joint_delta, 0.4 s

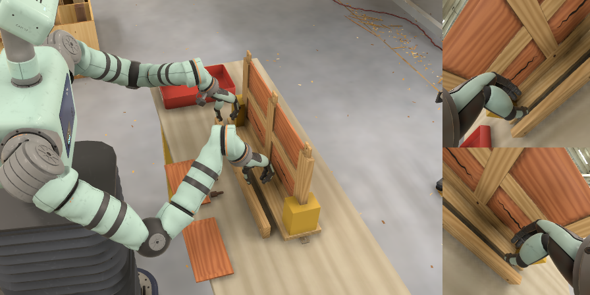R joints 46 17 -25 94 52 -109 66, 556 -82 126, 0 0 -100, 99 14 0, 25, tips 13 21 104, 17 58 105, 3 59 105. L joints 38 37 -27 110 62 -115 88, 516 201 127, 0 0 -100, -99 -14 0, 26, tips 12 -19 105, 17 -59 105, 3 -58 104. Torso joints 307. Base. Camera 335 -989 1075, 10 74 -67, 99 -14 0

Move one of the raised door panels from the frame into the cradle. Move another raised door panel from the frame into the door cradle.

R610468565481604334563501t500500500i500501500m500500500 L625508533486678334593501t501500500i500500500m500499501 B500500500
